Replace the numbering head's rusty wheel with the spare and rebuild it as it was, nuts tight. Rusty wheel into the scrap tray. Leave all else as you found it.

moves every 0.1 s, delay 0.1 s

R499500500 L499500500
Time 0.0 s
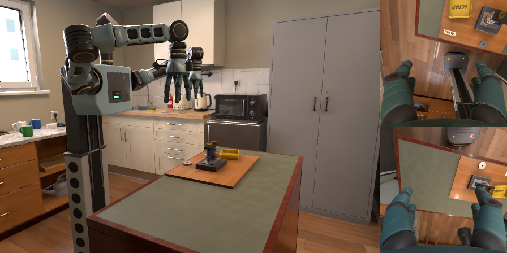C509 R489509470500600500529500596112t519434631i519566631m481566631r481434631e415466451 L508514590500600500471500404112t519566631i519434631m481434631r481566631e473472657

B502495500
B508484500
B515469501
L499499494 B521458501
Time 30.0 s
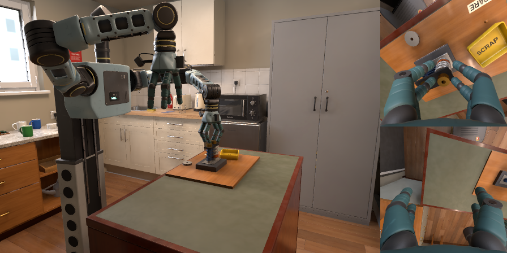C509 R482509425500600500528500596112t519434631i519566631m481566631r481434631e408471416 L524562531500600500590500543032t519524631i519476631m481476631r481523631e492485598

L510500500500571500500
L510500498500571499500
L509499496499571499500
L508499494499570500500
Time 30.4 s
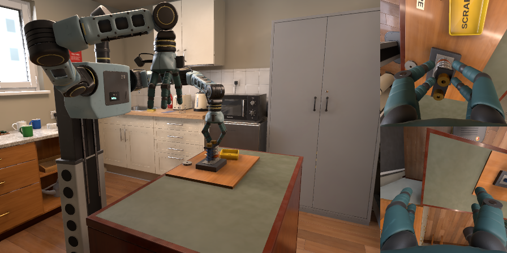C509 R482509425500600500528500596112t519434631i519566631m481566631r481434631e408471416 L529562531500600500589501454031t519524631i519477631m481476631r481523631e493487596

L506499493500570500500
L504500492500570500500
L502500491500571499500e500503489
L499500490499571500500
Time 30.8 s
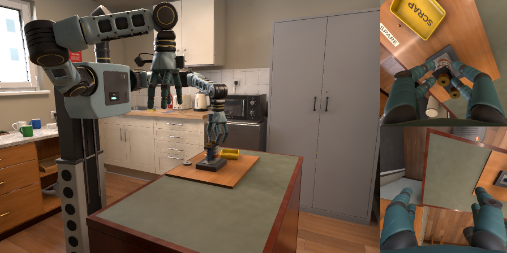C509 R482509425500600500528500596112t519434631i519566631m481566631r481434631e408471416 L531562529499600501536501407031t519524631i519477631m481476631r481523631e493489594

L498499490499570500500
L495500490499570500500
L495500493500558500500
L496500497500536499500
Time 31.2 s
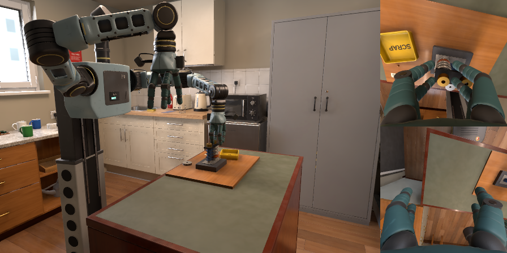C509 R482509425500600500528500596112t519434631i519566631m481566631r481434631e407471416 L531562525499600500456500410031t519524631i519477631m481476631r481523631e493490590

hold
L499499501499504500500
L499499501
hold
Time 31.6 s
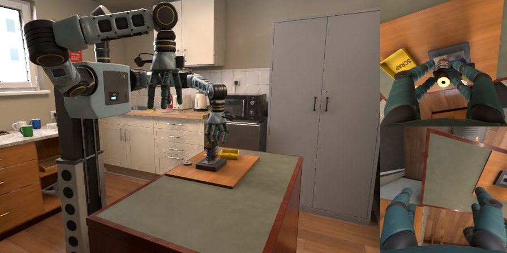C509 R482509425500600500528500596112t519434631i519566631m481566631r481434631e407471416 L530562524500600500430500428031t519524631i519477631m481476631r481523631e493491590

L499500501t500493500i500506500m500505500r500494500
Lt500487500i500512500m500511500r500488500
L499500501500499500500i500512500m500511500r500488500
L499500502500498500500t500494499i500505500m500510500r500495500
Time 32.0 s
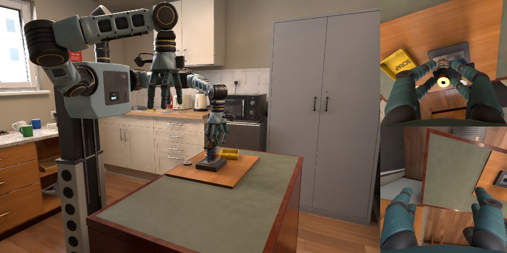C509 R482509425500600500528500596112t519434631i519566631m481566631r481434631e407471416 L530562524500600500430500428021t519518632i519481631m481480631r481519631e493491590

L500500502500496500500m500502500r500497499
L501500503500488500500t500494497i500508496m500512495r500488495
L501500504500478500500t500486493i500521489m500524488r500475488
L502500507500460499500t500479488i500531480m500535479r500464478
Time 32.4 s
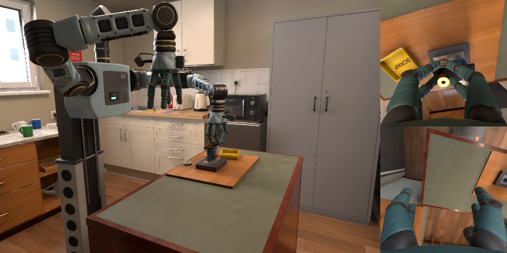C509 R482509425500600500528500596112t519434631i519566631m481566631r481434631e407471416 L530562524499600500436500423004t519509630i519489630m481482632r481517632e493491590

L502499510500445499500t500482489i500527481m500537477r500462476
L501499512500434500500t500489494i500518489m500529484r500470484e500496506
L499499513500430500500t500496498i500509496m500520491r500478491e500493506
L497499513500429500500t500502501i500499500m500511496r500488496
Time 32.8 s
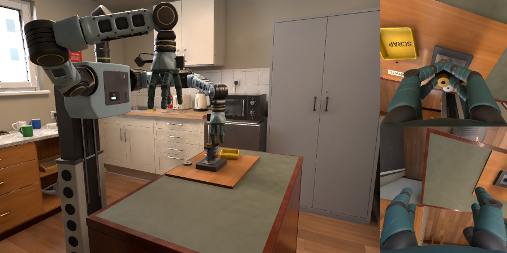C509 R482509425500600500528500596112t519434631i519566631m481566631r481434631e407471416 L531562526500600500484500401000t519505627i519495627m481483631r481516631e493490592

L495499512500428500500t500506502i500493502m500505498r500494498
L492499511500428500500
L491499509500428500500
L489500507500429500500t500493497i500510495m500519492r500480491
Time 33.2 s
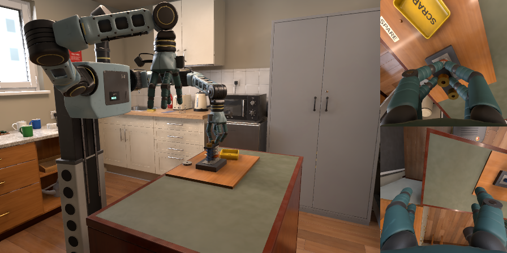C509 R482509425500600500528500596112t519434631i519566631m481566631r481434631e407471416 L530562530500600500562500422003t519510629i519490629m481482631r481517632e493488595

L488500505500429500500t500483491i500524486m500531483r500467482
L488499503500429501500t500480489i500529481m500537478r500462477e499492501
L488499501500428501500t500487492i500520487m500533481r500465480
L488499498500428501500t500493497i500511494m500525488r500473487
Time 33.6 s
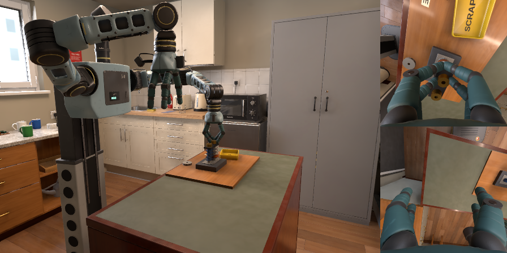C509 R482509425500600500528500596112t519434631i519566631m481566631r481434631e407471416 L527562532501600500600499493000t519506627i519495626m481484631r481516631e493486598

L489499496500428500500t500499500i500502499m500516494r500483493
L490499494500429500500t500506503i500492503m500506498r500493498
L492499492500429500500t500507502i500492503m500505498r500494498
L494499491500429501500m500506498
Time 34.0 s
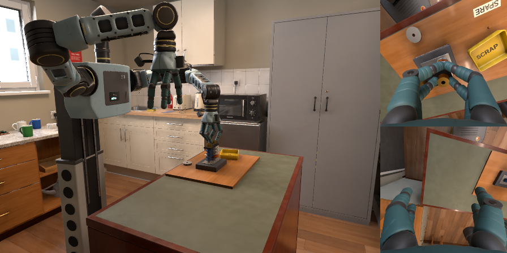C509 R482509425500600500528500596112t519434631i519566631m481566631r481434631e408471416 L523562531501600500572499570000t519507628i519493627m481482631r481517631e492483597

L496499490499432500500t500494497i500509496m500519493r500480492
L497499493499452500500t500483491i500524486m500532483r500467482
L498499497500474500500t500479489i500529481m500537478r500462477
Lt500487493i500520487m500533481r500465480
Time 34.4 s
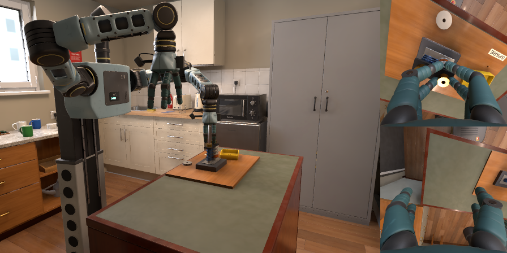C509 R482509425500600500528500596112t519434631i519566631m481566631r481434631e408471416 L522562527500600500499500600000t519506627i519495626m481483631r481517631e492482594

L499499501500498500500t500494497i500510494m500525488r500473487
Lt500500501i500501500m500516494r500483493
Lt500507503i500492503m500506498r500493497
Lt500507503i500491504m500505499r500494498
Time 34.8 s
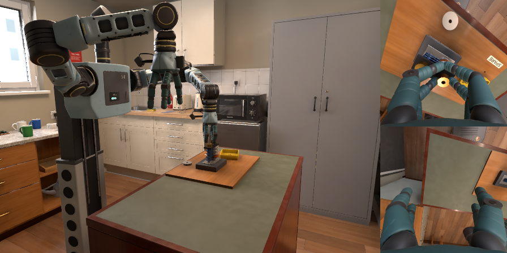C509 R482509425500600500528500596112t519434631i519566631m481566631r481434631e408471416 L522562527500600500495500600000t519508628i519494627m481483631r481517631e492482594

Lr500493498
L499500501t500492496i500510495m500520491r500478491
Lt500491496m500520491r500479491
Lt500499499i500503498m500511495r500489495
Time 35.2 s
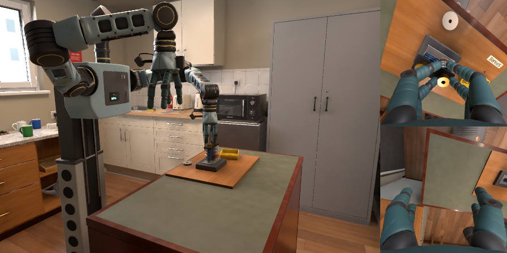C509 R482509425500600500528500596112t519434631i519566631m481566631r481434631e408471416 L522562527500600500495500600001t519509628i519492627m481483631r481517631e492482594

L499499501500501500500t500514503i500486504m500499499r500501499
L499499501500502500500t500518504i500481505m500494500r500506500
L499499502500508500500m500493500r500507500
L499499504500519500500t500507501r500506500
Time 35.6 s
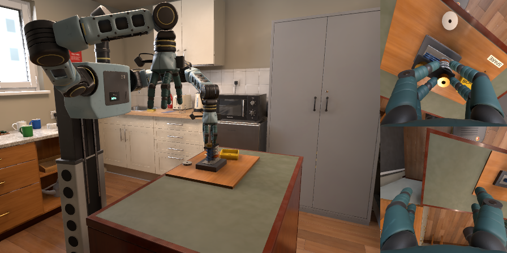C509 R482509425500600500528500596112t519434631i519566631m481566631r481434631e408471416 L522562527500600500497500600023t519521631i519482630m481480631r481520631e492482594

L500499507500534500500m500497500r500503500
L501499510499551500500i500499500m500500501e500502508
L503500511499562500500t500499500m500501500r500499500
L506500511500568500500
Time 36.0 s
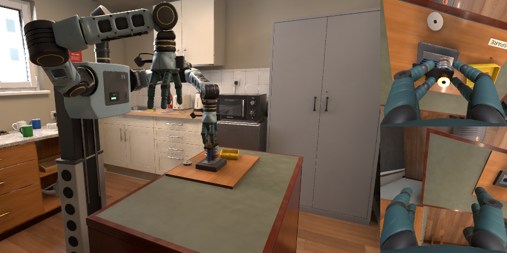C509 R482509425500600500528500596112t519434631i519566631m481566631r481434631e408471416 L522562529500600500538500592033t519525631i519476631m481476631r481524631e492483595

L507500509500570500500i500501500
L509499507500570500500
L509499505500570500500
L510499503500570499500
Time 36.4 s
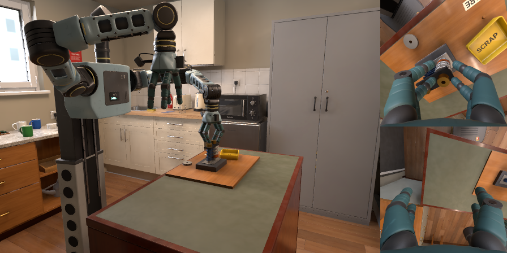C509 R482509425500600500528500596112t519434631i519566631m481566631r481434631e408471416 L525562532499600500593501536031t519524631i519477631m481477631r481523631e492485598

L510500500500571499500
L510500498500571500500
L509500496500571500500e501506490
L508500495500570500500e501504488
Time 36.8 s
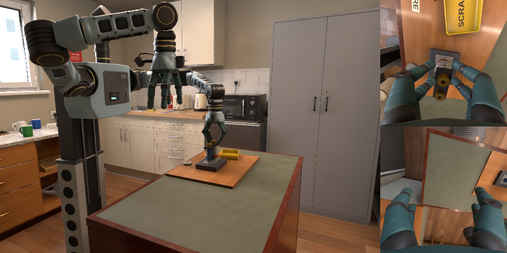C509 R482509425500600500528500596112t519434631i519566631m481566631r481434631e408471416 L529562531499600500590501456031t519524631i519477631m481477631r481523631e493487597

L506499493499570499500
L504499492499570499500
L502499490499571499500
L500500490500571500500
